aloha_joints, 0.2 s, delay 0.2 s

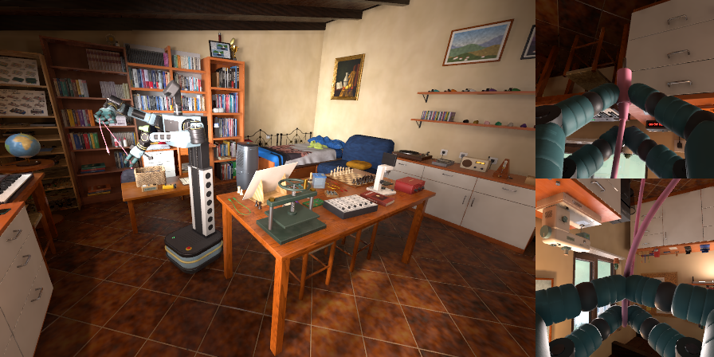R joints 116 40 -92 107 84 -44 -57, 551 12 1304, 61 61 -50, -71 71 0, 0, tips 19 -4 110, 19 6 109, -19 7 129, -19 -7 129. L joints 88 63 -95 125 -105 45 115, 475 96 1056, 40 -51 -76, 70 70 -11, 4, tips 19 10 131, 19 -11 131, -19 -5 130, -19 5 130. Torso joints 773. Base. Camera 1020 1598 1457, -75 -57 -33, -61 79 4
[1.534, 1.091, -1.655, 2.188, -1.827, 0.793, 2.007, 0.04, 0.019, 0.010, 0.131, 0.019, -0.011, 0.131, -0.019, -0.005, 0.130, -0.019, 0.005, 0.130, 2.023, 0.700, -1.603, 1.859, 1.473, -0.769, -0.991, 0.00, 0.019, -0.004, 0.110, 0.019, 0.006, 0.109, -0.019, 0.007, 0.129, -0.019, -0.007, 0.129, 0.773, 0.000, 0.000, 0.000]

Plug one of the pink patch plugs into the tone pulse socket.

[1.534, 1.091, -1.655, 2.188, -1.827, 0.793, 2.007, 0.00, 0.018, -0.002, 0.126, 0.021, 0.012, 0.119, -0.019, 0.011, 0.121, -0.019, -0.011, 0.120, 2.022, 0.700, -1.603, 1.859, 1.473, -0.769, -0.991, 0.00, 0.019, 0.010, 0.097, 0.019, -0.015, 0.088, -0.019, 0.003, 0.128, -0.019, -0.003, 0.128, 0.773, 0.006, 0.000, -0.006]
